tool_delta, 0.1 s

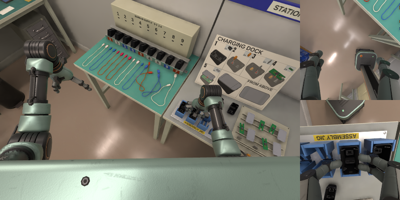R 256 786 333, -3 100 0, -84 -3 55, 34, tips 0 -26 129, 12 25 130, -12 25 131. L -366 596 382, 0 100 0, 100 0 1, 126, tips 0 75 145, 12 -74 147, -12 -74 147. Base. Camera 1645, 0 88 47, 100 0 0

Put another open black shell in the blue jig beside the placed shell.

R500500500500500500501t500499500i500501500m500501500 B500500500
